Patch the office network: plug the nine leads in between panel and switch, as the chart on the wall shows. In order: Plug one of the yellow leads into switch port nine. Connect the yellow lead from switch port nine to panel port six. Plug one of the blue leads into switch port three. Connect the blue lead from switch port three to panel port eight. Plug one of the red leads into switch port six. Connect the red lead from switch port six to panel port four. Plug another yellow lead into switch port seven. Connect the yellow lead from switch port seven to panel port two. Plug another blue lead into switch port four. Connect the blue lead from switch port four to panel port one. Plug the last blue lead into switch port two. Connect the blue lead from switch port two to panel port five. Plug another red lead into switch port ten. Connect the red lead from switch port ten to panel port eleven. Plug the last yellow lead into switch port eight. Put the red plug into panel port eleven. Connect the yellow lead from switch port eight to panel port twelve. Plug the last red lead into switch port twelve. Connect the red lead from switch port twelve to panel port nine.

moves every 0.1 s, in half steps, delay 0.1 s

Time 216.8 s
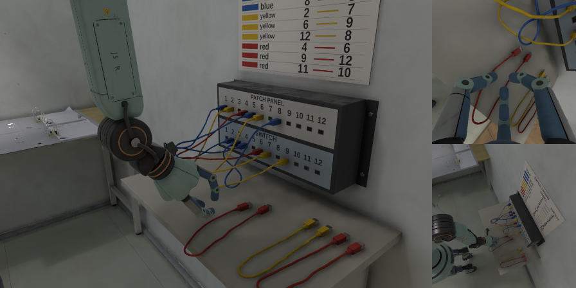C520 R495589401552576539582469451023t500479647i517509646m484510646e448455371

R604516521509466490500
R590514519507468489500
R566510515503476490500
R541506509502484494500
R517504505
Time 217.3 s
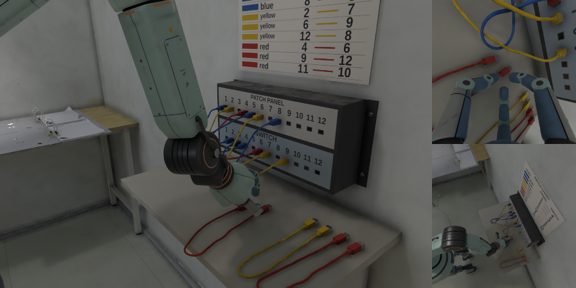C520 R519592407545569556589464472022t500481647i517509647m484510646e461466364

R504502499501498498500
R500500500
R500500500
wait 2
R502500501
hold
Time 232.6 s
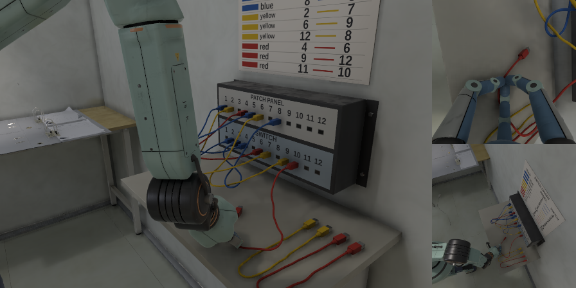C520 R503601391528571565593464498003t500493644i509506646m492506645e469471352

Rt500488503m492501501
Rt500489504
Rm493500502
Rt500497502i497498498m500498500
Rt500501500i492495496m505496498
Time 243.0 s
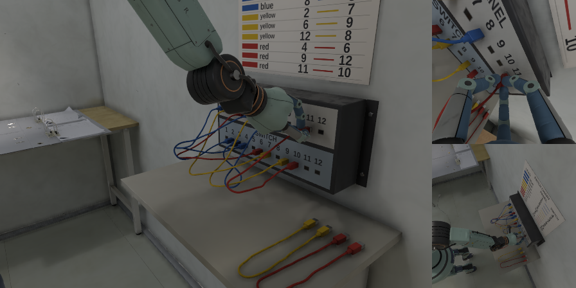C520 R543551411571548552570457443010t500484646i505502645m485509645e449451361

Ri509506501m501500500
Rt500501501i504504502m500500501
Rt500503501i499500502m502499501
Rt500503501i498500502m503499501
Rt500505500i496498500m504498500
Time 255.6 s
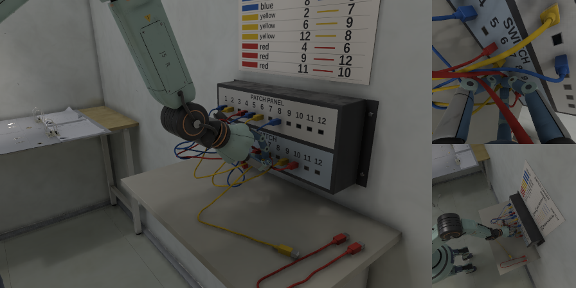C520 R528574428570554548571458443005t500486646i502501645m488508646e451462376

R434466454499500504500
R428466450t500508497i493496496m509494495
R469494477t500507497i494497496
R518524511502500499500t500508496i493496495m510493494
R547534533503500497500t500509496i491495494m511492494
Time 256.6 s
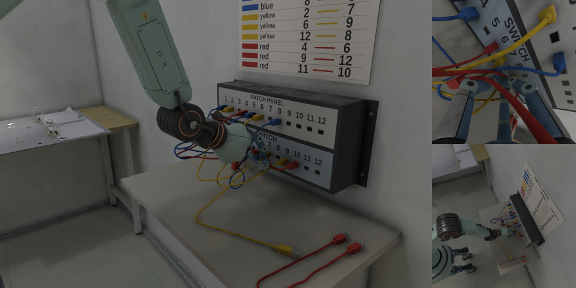C520 R527574427570553548571459443004t500487646i501501645m488508646e451462376

R500498500
hold
Rt500507497
hold
R505500505502500499500
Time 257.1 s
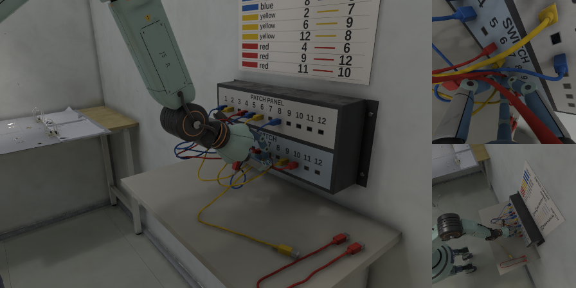C520 R527574427570553548571459443004t500486646i501501645m488508646e452462376

R512500509
R512500509502500499500
R509500506
R507500504
R507500504
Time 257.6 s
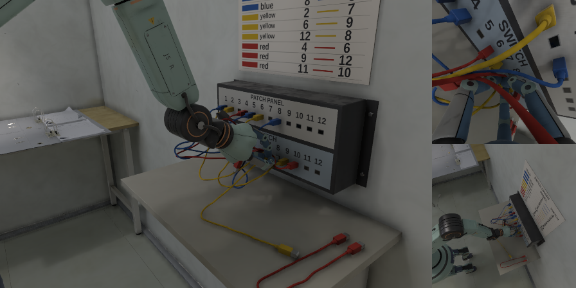C520 R530573429570551549570459442004t500486646i501501645m487508646e452463376

R509500506
R512502509t500509496i493496495m510493494
R514502510i492495494m511492493
R516500510t500510495m512492493
R514502510
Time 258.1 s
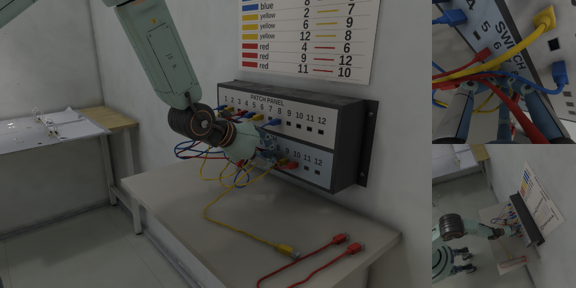C520 R531573430570552549570459442003t500486646i501500644m488508646e453464377

hold
Ri492496495
hold
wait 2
R505502503
R498504499t500507497i498499498m508495496
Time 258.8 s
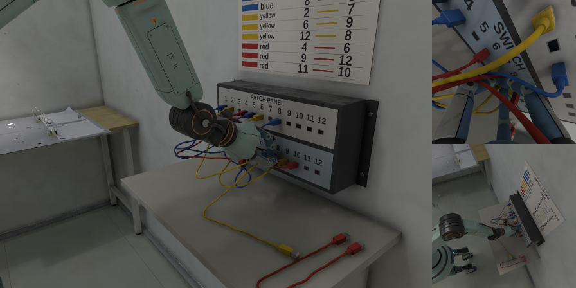C520 R532573431570552549570459442003t500486646i500500644m487507646e453464377

R488510491506500491500t500501499i508505501m502499499
R480512482510500486500t500496500i514509502m497501500
R482510483507500489500t500496500i515509503m495501501
R490504491t500496500i513508502m493500501
Ri510505502m493501502
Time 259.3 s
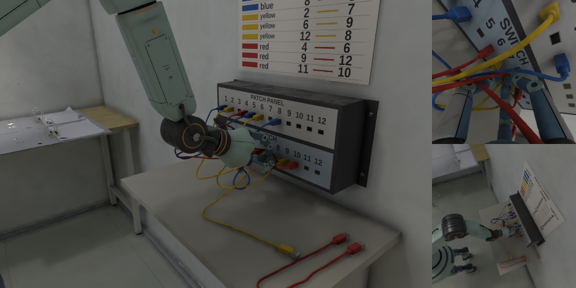C520 R529575428574544551567457440013t500483646i510506645m488509645e454466378

Rt500504500i499499501m500498501
Rm502498501
Ri496497500m503498500
Rt500505500i495497499m504497500
Rt500504500i495497500m504497500
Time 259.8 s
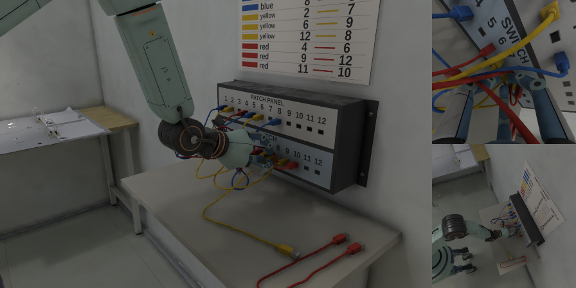C520 R528575428574544551567457440014t500486646i513508647m487507647e454466378

Rt500505500m504498500
Rt500505500i496498500m505498500
Rt500499500i495497500m501500500
Ri495497500
Ri495497500
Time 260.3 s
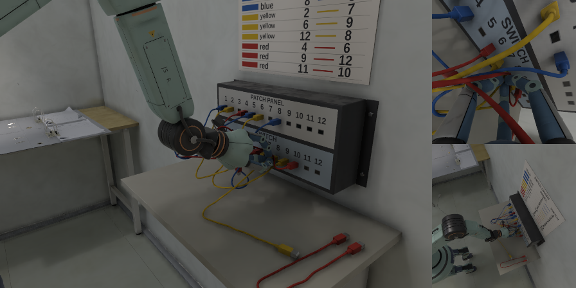C520 R528575428574544551567457440004t500490647i508504647m491506648e454466378

Ri495497499
Rt500506498i493496496m507495496
Rt500507497i492496495m509495495
R505500503
R511498507
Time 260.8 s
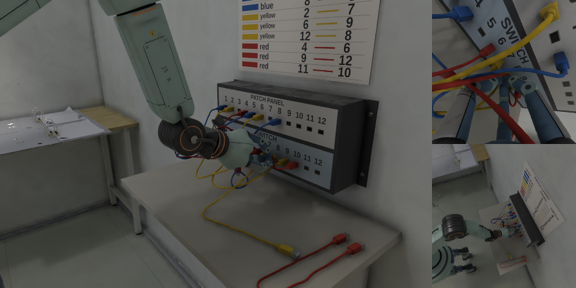C520 R529575428574544551567457440000t500490647i504502647m491505647e454466378

R515496512
R521498516
R522498518m509496496
R522498518
R520498518
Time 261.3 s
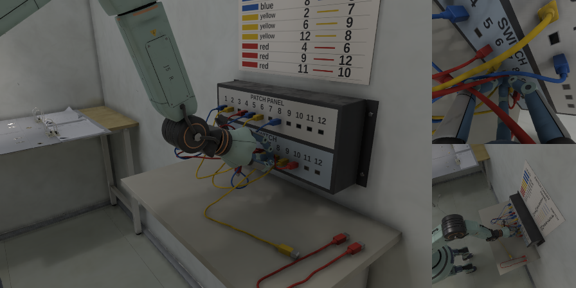C520 R530574429574545550567457440000t500490646i503502646m490504646e454467378

R517500515
R506502508t500503499i499498498m506498498
R496504501t500498500i506503500m500502500
R496504501t500495500i511506500m496504500
R498502499t500494501i511506501m495503500
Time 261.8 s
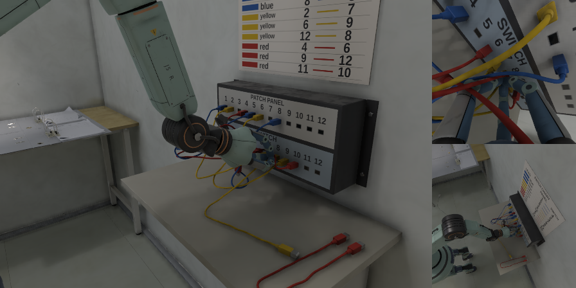C520 R530574429574544550567457440001t500490646i504503646m491505647e454466378

R498500499i510505501m494502500
Ri508504501m494502501
Ri507502501
Rm495502502
Rt500499500
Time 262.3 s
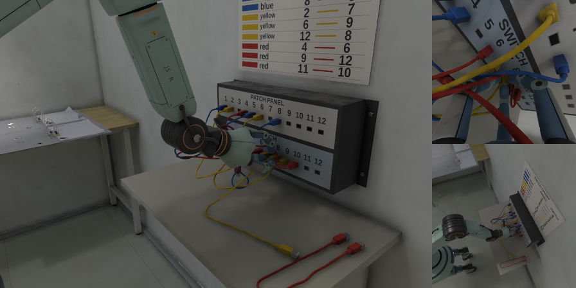C520 R530574429574544551567457440016t500484647i515509646m488508646e454467378

Rm495502502
R493496494t500496500i504500501m493503501
R479486484m493503501
R469476475
R465470468t500500499m497501501
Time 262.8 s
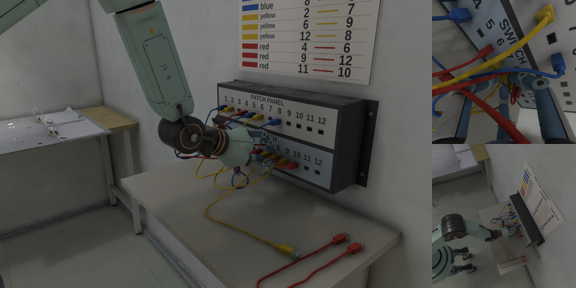C520 R528573427574544551567457440023t500481647i517510646m483509647e453465377

R468468463t500505500i497498501m506497500
R471464453i496498500m510495499
R479464447499498498500i495498500m507497499
R490468444495496495500t500505500i495497499m506497499
R509478442490492489500i495497500
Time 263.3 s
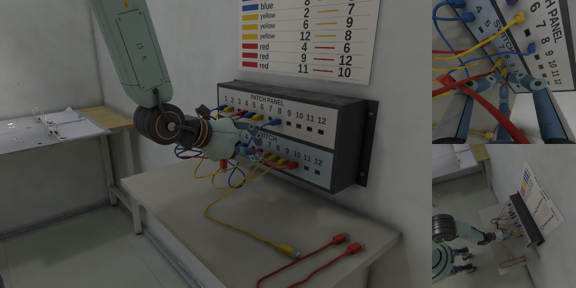C520 R520564416574544551567456440015t500485647i515508647m488507647e448455370

R526490447486488484500t500505498i493496497m507496497
R534498455484488483500t500516491i481489487m520488487
R531500467488488484500t500504498i495497497m505497497
R522500481490492489500t500509496i489494494m510494494
R510502492t500513493i484491489m516491489
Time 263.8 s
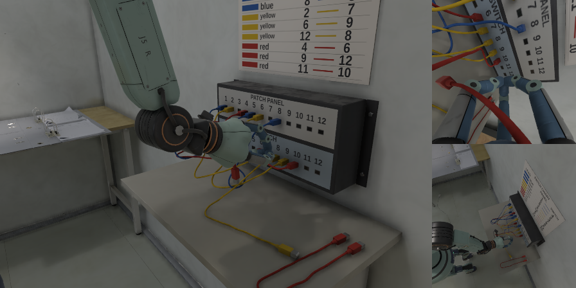C520 R526561403574540554566441453000t500492644i506503644m495503644e451454361

Rt500512493i485492490m514492490
Rt500497502i503502503m496502503
hold
R504502499i503502502m497502502
R523510498499500498500
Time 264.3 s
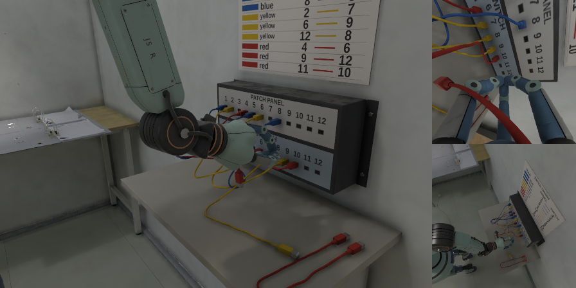C520 R527561402574539554565439455002t500491646i508504646m492504646e452454360

R544518499499498498500t500499500
R556528498497498497500
R560536499495498497500
R549540501493496496500
R539544500491496494500
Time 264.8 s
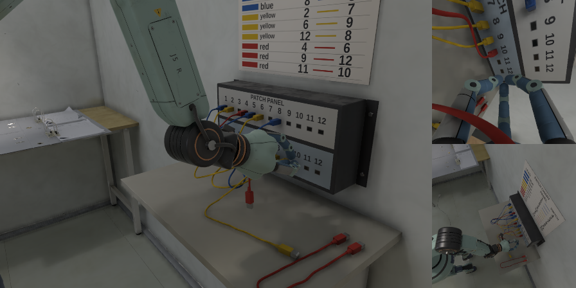C520 R539567402575539554564436458005t500489647i509505646m491505646e459462360

R529548499491496494500
R520552501490494491500
R515546500483492487500
R509538498476488481500
R497522495467484475500
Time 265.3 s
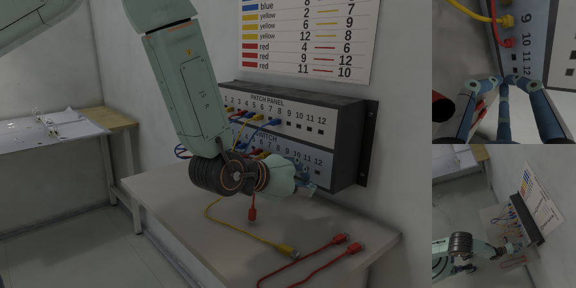C520 R546580402575539554561427469005t500489647i509505646m491505646e468474361

R490510491461480469500
R486502490457478466500
R484502490457478466500
R486500492455478466500
R486500492455478466500
